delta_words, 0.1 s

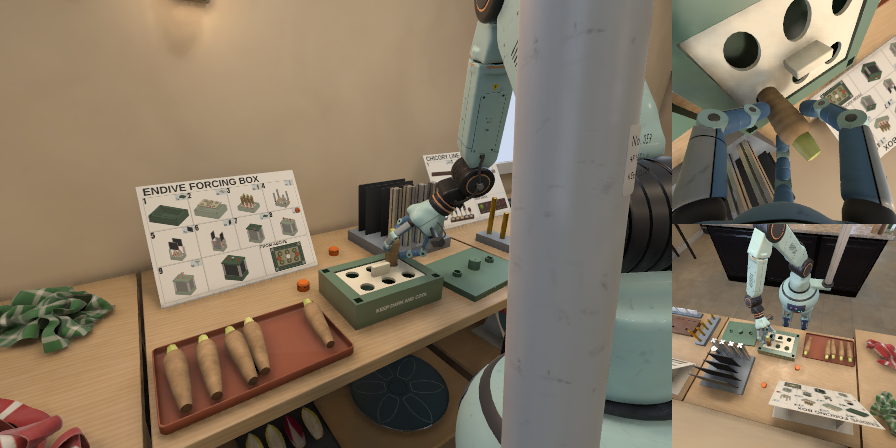R 149 339 771, -59 77 24, -72 -63 27, 40, tips 0 -27 145, 25 14 146, -26 13 146. Base. Camera 449, 0 34 94, 100 0 0

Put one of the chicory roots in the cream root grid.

R right 0 open 4t500497501i501501499m498502500
